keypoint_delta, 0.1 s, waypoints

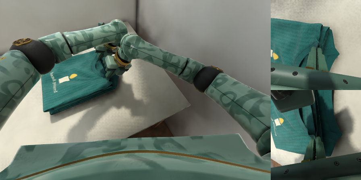R -132 437 313, -58 81 -3, 74 54 41, 4. L -196 439 440, -60 79 13, 76 50 42, 2. Base. Camera 1310, 0 89 47, 100 0 0

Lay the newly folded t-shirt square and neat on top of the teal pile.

R502500502503502501497497497 L502498501497499499503504503 B500500500
